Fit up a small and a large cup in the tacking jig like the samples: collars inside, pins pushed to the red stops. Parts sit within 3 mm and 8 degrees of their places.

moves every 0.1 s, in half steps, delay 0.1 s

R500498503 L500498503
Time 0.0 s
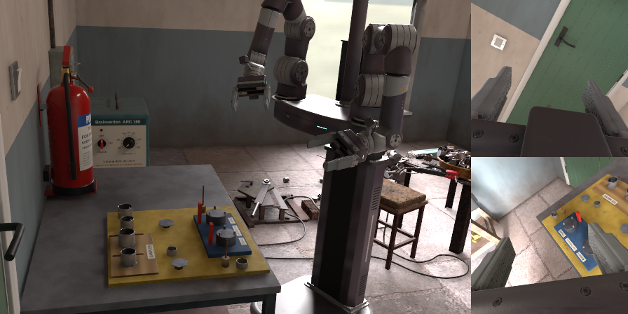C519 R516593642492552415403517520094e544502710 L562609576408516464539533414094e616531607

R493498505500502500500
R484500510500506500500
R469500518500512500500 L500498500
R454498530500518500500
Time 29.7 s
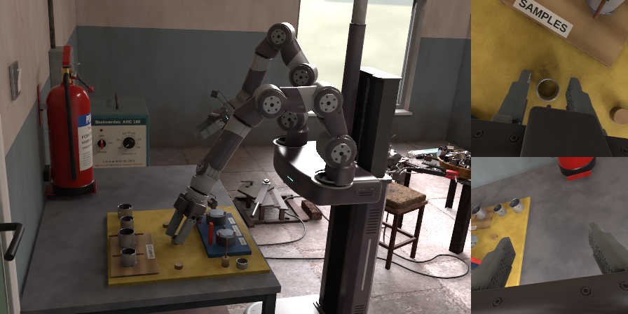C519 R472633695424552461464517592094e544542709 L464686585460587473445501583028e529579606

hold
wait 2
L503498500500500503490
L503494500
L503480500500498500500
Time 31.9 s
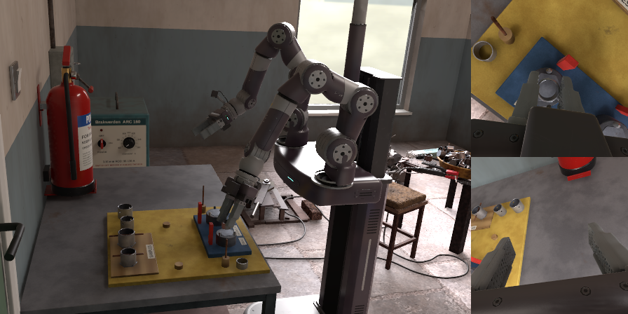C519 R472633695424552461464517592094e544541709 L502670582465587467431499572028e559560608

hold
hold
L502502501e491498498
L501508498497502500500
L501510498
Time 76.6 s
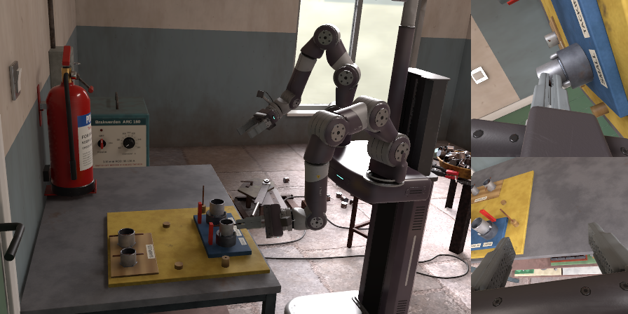C519 R516633706424552461464517592094e587541720 L511671587401516499514582444004e570592588

hold
hold
hold
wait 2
L517498504
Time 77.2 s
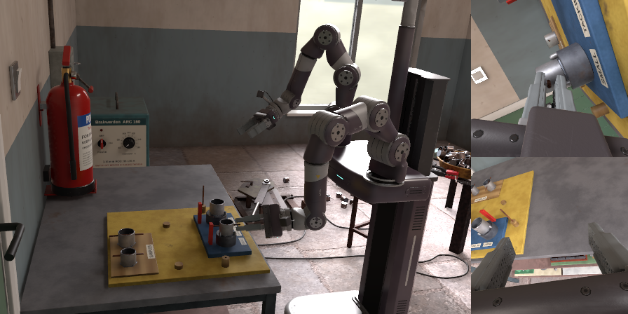C519 R516633706424552461464517592094e587541720 L510671586401517499514582444014e570592588

L532496508502500501500
L535494514504500498500
L527492517509500495500
L514486524519496490500
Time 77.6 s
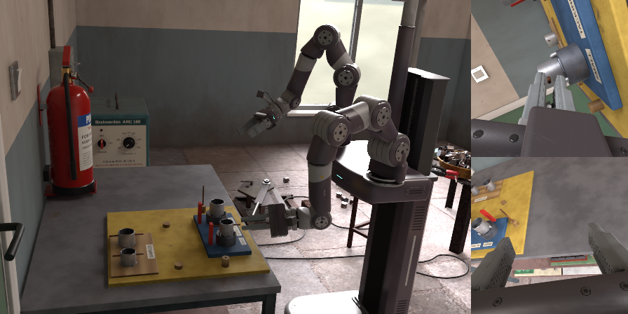C519 R516633706424552461464517592094e587541720 L516670588402518499515583446014e572591588

L499480530526494485500
L492478532530494483500
L490478534531492482503
L490480534531490482500
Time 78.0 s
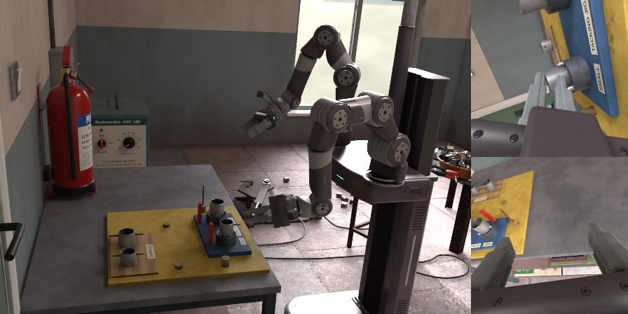C519 R516633706424552461464517592094e587541720 L516667594404527499525589461014e572583594

L487480534529490480514
L486482533529490480500
L486484533528488479506
L485486534528486479500
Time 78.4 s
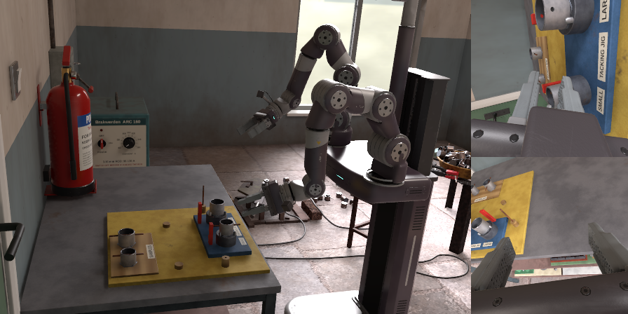C519 R516633706424552461464517592094e587541720 L513664601409540500540590484028e573571603

L485486534526484478500
L485486534526484478500
L483486536526482478500
L482490534524482478500
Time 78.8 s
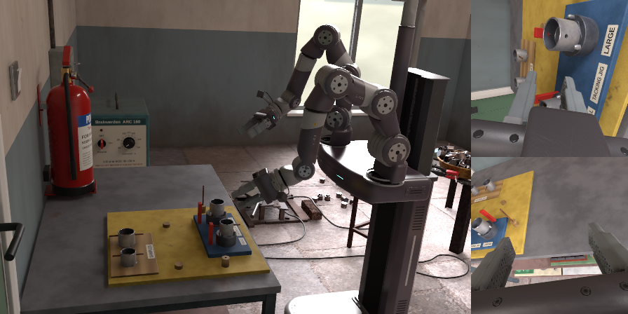C519 R516633706424552461464517592094e587541720 L509661608416555499554584507034e575562612

L482490534522480477500
L482490534522480477500
L481490536521480478500
L478494536521480478500
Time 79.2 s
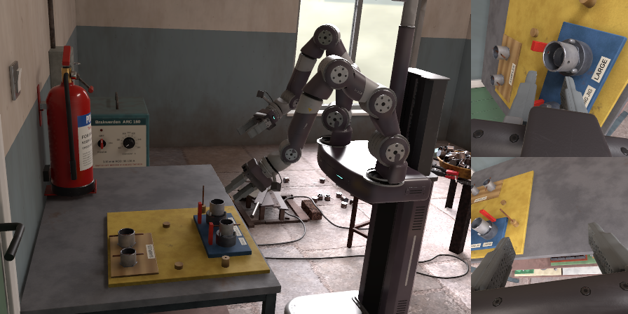C519 R516633706424552461464517592094e587541720 L504659616428570497565569532034e577556620

L478494536522480477500
L478496536522480477500
L476496535522480477500
L480496530519484480500
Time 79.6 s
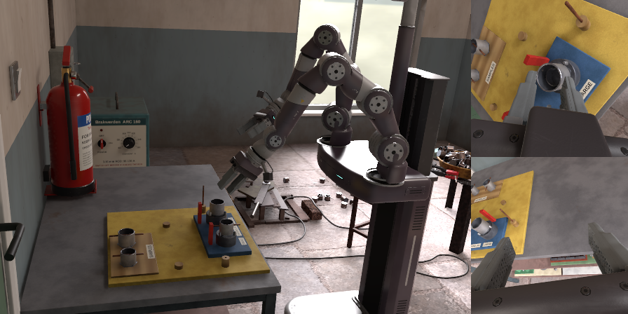C519 R516633706424552461464517592094e587541720 L499658622439580499568553550034e576556623

L484498526516486484500
L487498525512488486500
L484498528514486483500
L479500532517482480500
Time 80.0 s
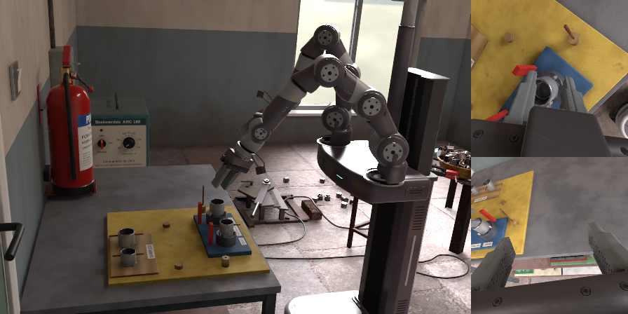C519 R516633706424552461464517592094e587541720 L495658628450587502568537563034e572558625

L475502534519480477500
L473504532519480477500
L473504532518478476500
L474506531516478477500
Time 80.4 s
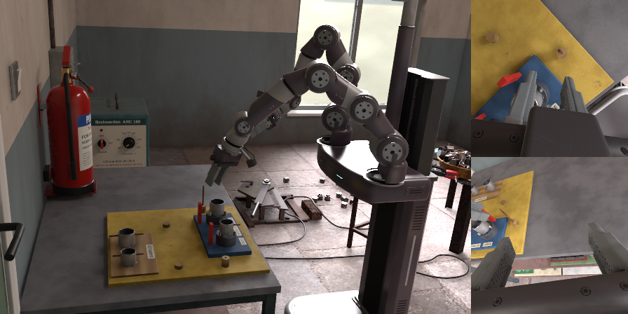C519 R516633706424552461464517592094e587541720 L489659635464593508562517577034e566564627

L478506523513484482500
L484504516507488488500
L492502509505494494500
hold
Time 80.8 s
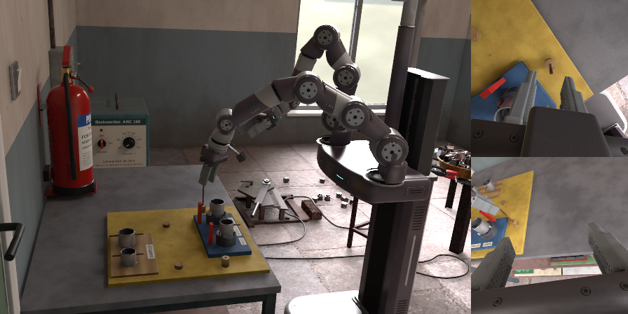C519 R516633706424552461464517592094e587541720 L484661640477596512552502585034e559572629

hold
hold
hold
L503498497
hold
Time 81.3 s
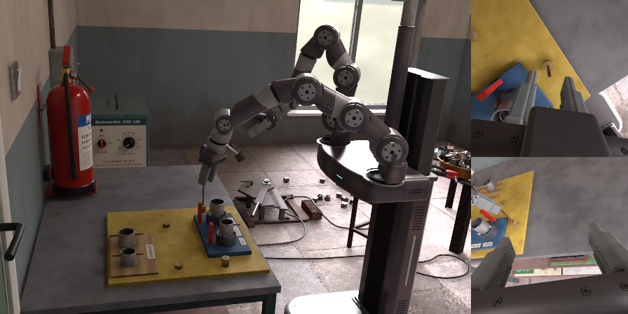C519 R516633706424552461464517592094e587541720 L484661641477597513552500585034e559573628

L503498497
hold
hold
L499508502500498500500
L497518503
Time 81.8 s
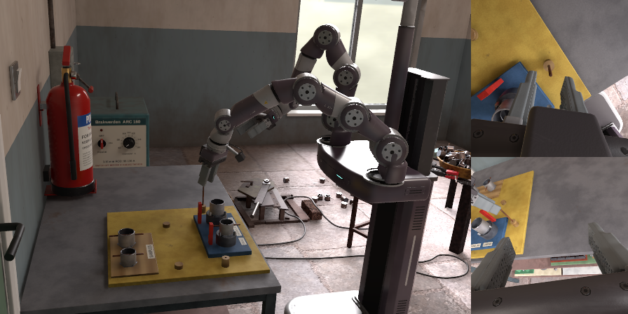C519 R516633706424552461464517592094e587541720 L484661640477596513552500586034e559574628

L496524505
L497524503
L496522502
L496520502
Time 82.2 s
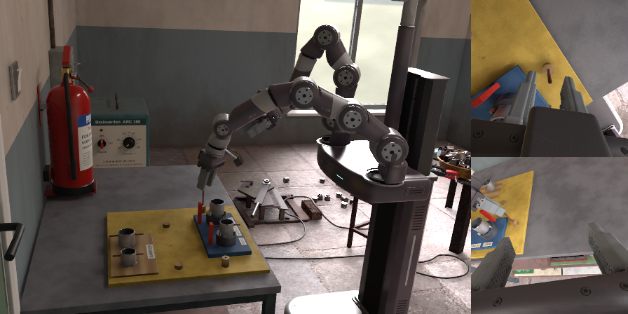C519 R516633706424552461464517592094e587541720 L483666641477597513551500586034e556577629

L499512502
hold
hold
L503498500502500501466
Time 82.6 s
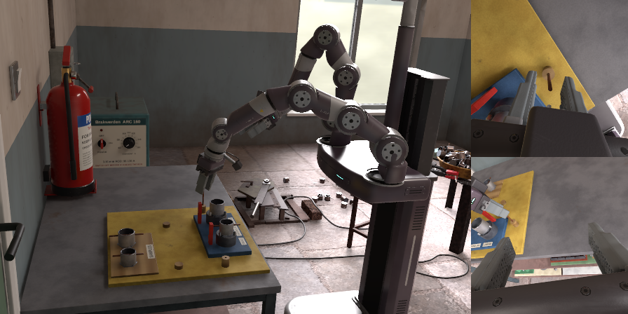C519 R516633706424552461464517592094e587541720 L482669641477597513551500586034e556579629

hold
L501498498500500500500
hold
hold
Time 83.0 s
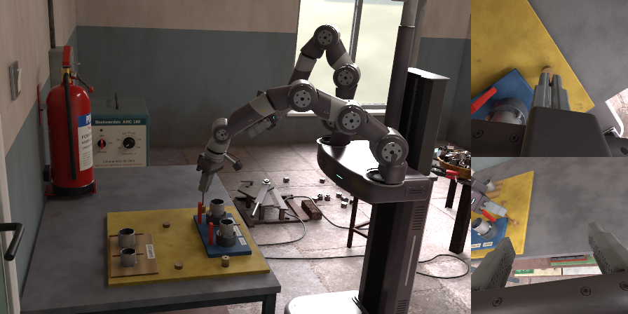C519 R516633706424552461464517592094e587541720 L482669641477596513551500586004e556579629

hold
L501486498
L501474498
L501462498
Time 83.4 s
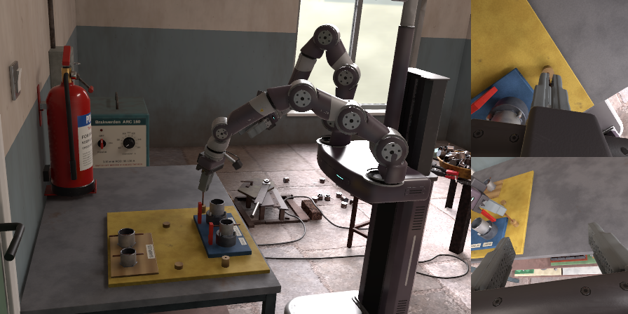C519 R516633706424552461464517592094e587541720 L482666641478597514551500586004e556578629

L503458500
L508460499497504503500
L517470498496508507500
L529484496493516512500
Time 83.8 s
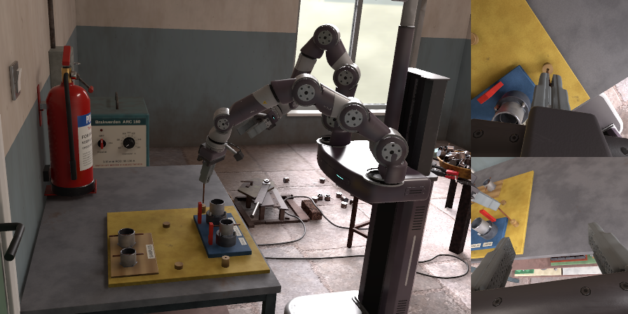C519 R516633706424552461464517592094e587541720 L483659641475596513553503584004e560572629

L542498496489522517500
L547506497486524520500
L548508496485526521500
L545506493482526522500
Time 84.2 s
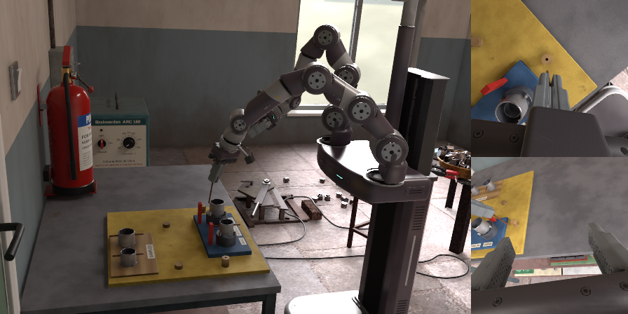C519 R516633706424552461464517592094e587541720 L491660641465593510564516575004e566564630

L543506492482526522500
L540506492483526520500
L539506494486526520500
L538508495486526520500
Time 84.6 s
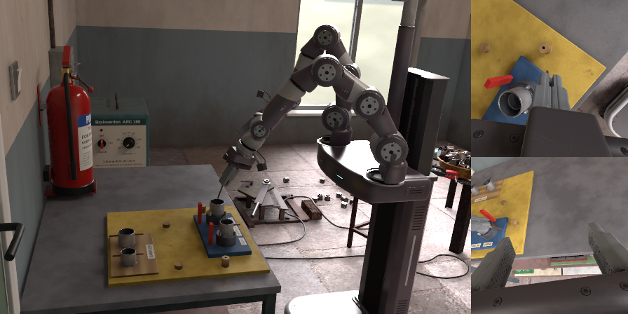C519 R516633706424552461464517592094e587541720 L500661640453588506574535558004e573558630

L538508492485526521500
L538506492485526521500
L535506493483526520500
L533506491482524522500
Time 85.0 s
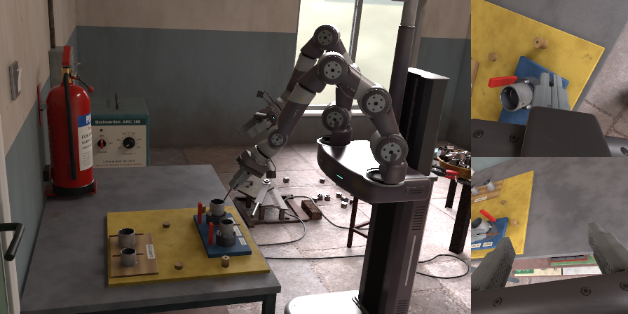C519 R516633706424552461464517592094e587541720 L508663639441580508576552538004e577556630

L533506491481522523500
L530508492479522522500
L529506490479520522500
L529506490476520522500
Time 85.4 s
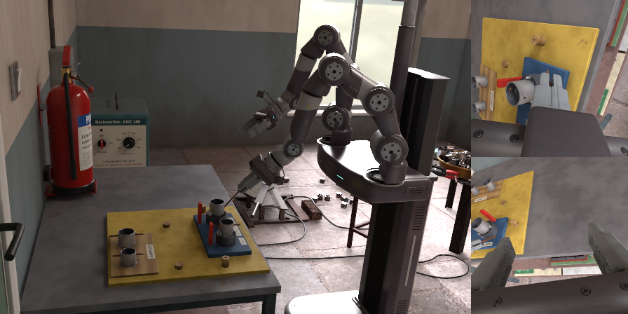C519 R516633706424552461464517592094e587541720 L515665637429570508570570513004e578558630

L529506490476518522500
L526506490476516522500
L525506489475516524500
L523506488474516522500
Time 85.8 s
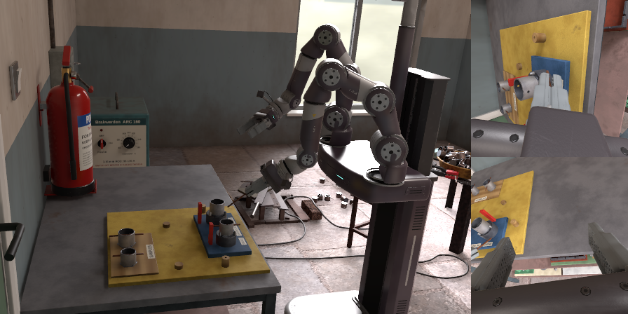C519 R516633706424552461464517592094e587541720 L520666635421561506560580493004e576561630

L521506487474514522500
L521506487472512521500
L519504487472510521500
L517504488471510523500
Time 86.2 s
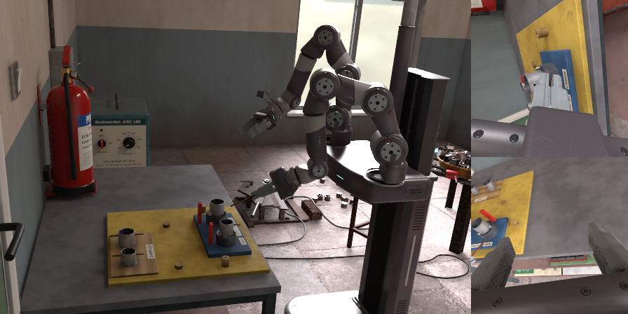C519 R516633706424552461464517592094e587541720 L525667632412547503544584468004e572571631

L517506486471508523500
L516506484469508521500
L513506485469506521500
L508506484471504520500
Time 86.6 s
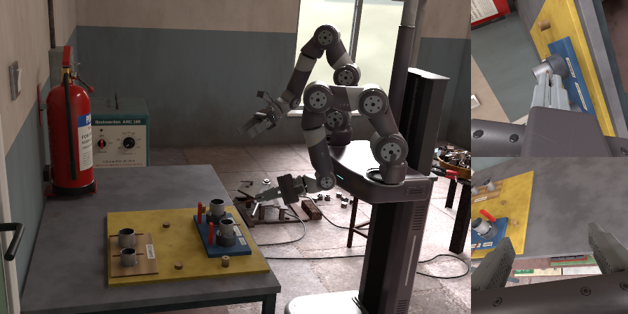C519 R516633706424552461464517592094e587541720 L528669630406535501530581449004e569579632

L504504485471502520500
L493504484474502515500
L483504483480500512500
L475502487
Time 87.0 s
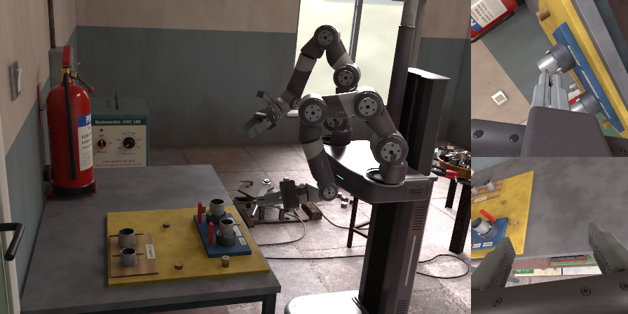C519 R516633706424552461464517592094e587541720 L526670626403522496519571432004e565591631

L475498492497500503500
L485498496
hold
hold
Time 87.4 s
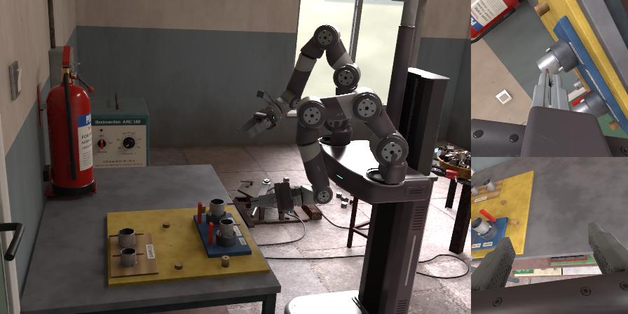C519 R516633706424552461464517592094e587541720 L523670625402521496518571431004e565591629

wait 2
L500498500
L496498499
L494498498499500502500
L494498498
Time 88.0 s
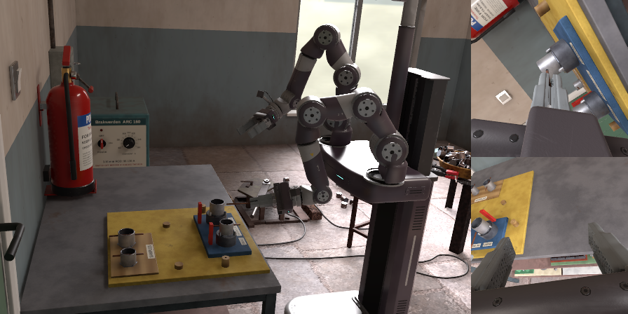C519 R516633706424552461464517592094e587541720 L522670625402521496518571431004e565591629

L494498498
L494498498
L494498498
L494498498
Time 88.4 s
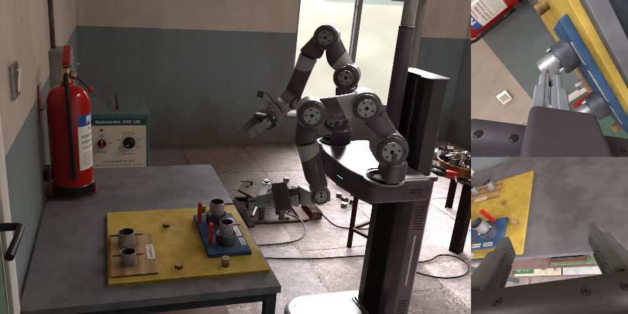C519 R516633706424552461464517592094e587541720 L520670624402520496517570431004e564591628

L494498498
L494498498
L493498496
L491498498
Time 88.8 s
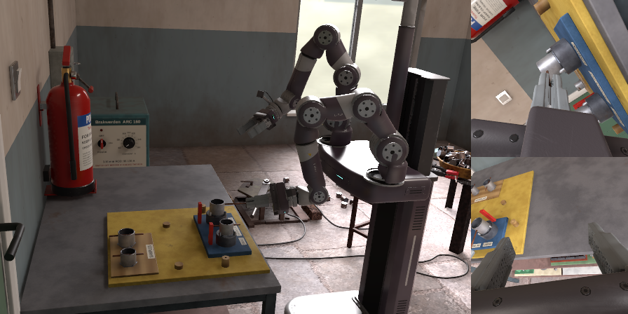C519 R516633706424552461464517592094e587541720 L519670624402520496517570431004e564591628

L491498498
L491498498
L491498495
L491498495
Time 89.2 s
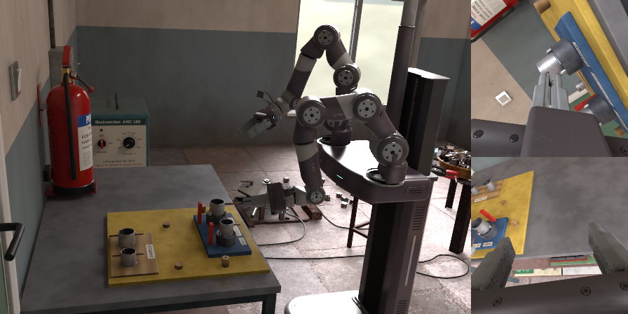C519 R516633706424552461464517592094e587541720 L516670624402520496517570431004e564590627

L491498498
L491498498
L491498498
L493498496
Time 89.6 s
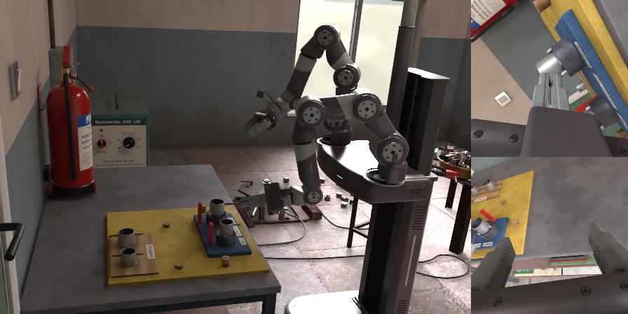C519 R516633706424552461464517592094e587541720 L514670623402520496517570431004e563590626

L493498496
L490498497
L490498497
L493498496
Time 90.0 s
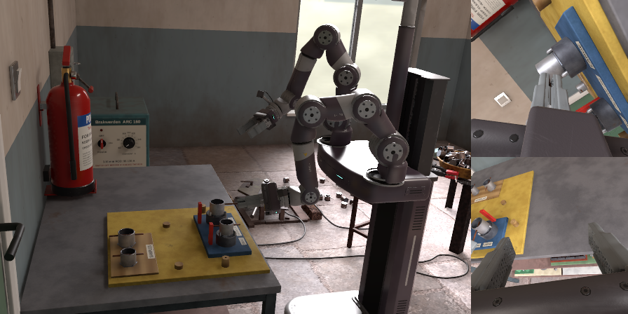C519 R516633706424552461464517592094e587541720 L511670622402520496517570431004e563590625

L494498498
L494498498
L494498498
L496498499
